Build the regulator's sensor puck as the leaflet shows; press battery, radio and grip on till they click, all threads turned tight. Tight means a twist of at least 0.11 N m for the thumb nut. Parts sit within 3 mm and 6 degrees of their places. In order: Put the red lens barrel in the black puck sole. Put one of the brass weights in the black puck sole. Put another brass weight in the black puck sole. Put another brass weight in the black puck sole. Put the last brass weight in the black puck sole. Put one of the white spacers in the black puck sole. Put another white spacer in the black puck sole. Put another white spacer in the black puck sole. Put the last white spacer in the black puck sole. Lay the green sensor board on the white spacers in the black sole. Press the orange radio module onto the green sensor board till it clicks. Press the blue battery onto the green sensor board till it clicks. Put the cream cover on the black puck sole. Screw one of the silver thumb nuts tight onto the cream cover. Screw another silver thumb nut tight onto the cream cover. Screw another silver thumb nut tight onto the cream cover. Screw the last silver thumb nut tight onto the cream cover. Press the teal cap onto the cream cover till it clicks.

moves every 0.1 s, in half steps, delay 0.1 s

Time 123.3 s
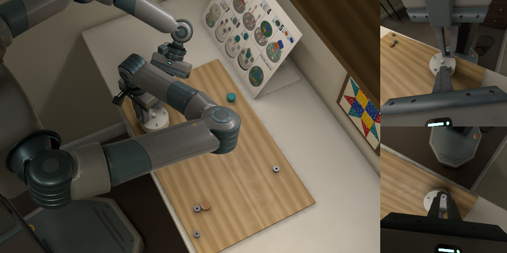C558 R450866484500600500437500577018e508786425 L461865494467570437411500546000e408784558

R498500499500644500500
R498500499501644498500
R498500499501644498500
R498500499501644498500
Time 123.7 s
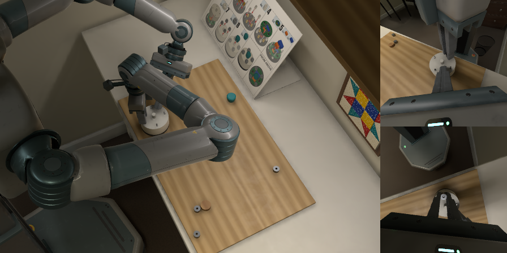C558 R450866485500600500513500599018e507793423 L461865494467570437411500546000e408784558

R500500500502646501500 L498506499
R500500500502646501500
R500500500502646501500
R500500500501644498500
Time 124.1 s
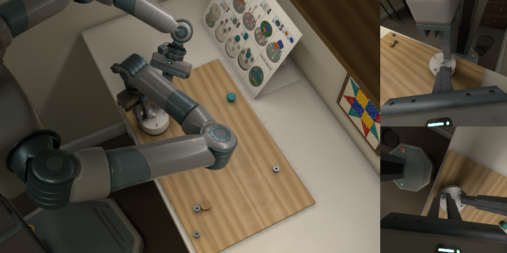C558 R450866485500600500582500558018e505801421 L461865494467570437411500546000e408784558

R500500500501644498500
R500500500501644498500
R501500498501644498500
R501500498500644500500
